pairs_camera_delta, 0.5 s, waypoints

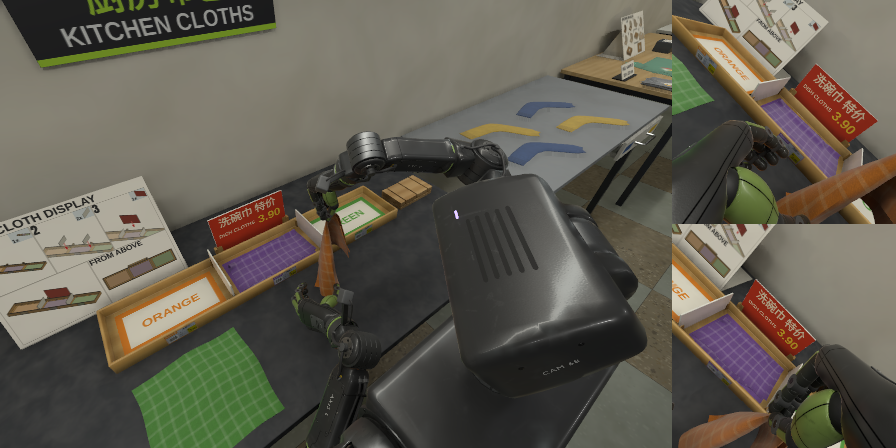R -30 -22 787, 1 75 66, -75 -42 50, 0, tips 15 34 123, 21 44 123, 5 45 124, -12 47 121, -28 49 110. L -40 158 807, 11 -37 92, 99 -6 -14, 64, tips 15 -8 124, 21 -86 125, 4 -86 125, -12 -87 122, -27 -89 109. Base. Camera 764, -2 -75 -66

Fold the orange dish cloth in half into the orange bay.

R: rotation rx=-0.1 ry=+0.9 rz=+0.3 thumb thumb_x=+1 thumb_y=+4 thumb_z=-1 index index_x=-1 index_y=-4 index_z=-2 middle middle_x=+0 middle_y=-1 middle_z=-1 ring ring_x=+0 ring_y=+1 ring_z=+0 little little_x=+0 little_y=+0 little_z=+0 | L: position x=+24 y=+7 z=+9 rotation rx=+1.7 ry=-5.1 rz=-10.4 thumb thumb_x=+0 thumb_y=+0 thumb_z=+0 index index_x=+0 index_y=+0 index_z=+0 middle middle_x=+0 middle_y=+0 middle_z=+0 ring ring_x=+0 ring_y=+0 ring_z=+0 | base forward=+0 left=+0 turn_left=+0.0
